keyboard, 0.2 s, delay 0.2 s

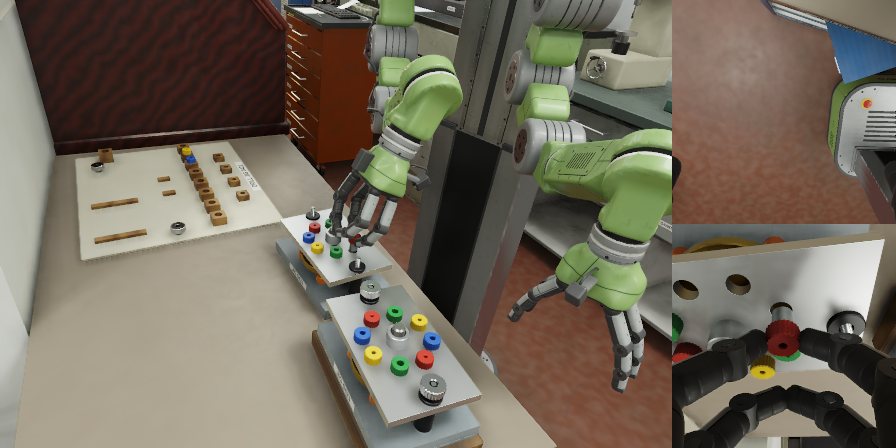R 47 409 625, -41 90 -16, 39 1 -92, 15, tips 18 -16 146, 18 15 146, -18 7 142, -18 -4 142. L 351 447 448, 0 100 0, -64 0 77, 126, tips 18 74 147, 18 -74 147, -18 -74 147, -18 74 147. Base. Camera 520, 4 53 84, 100 -7 0

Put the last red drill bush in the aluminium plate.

R> f3 x14
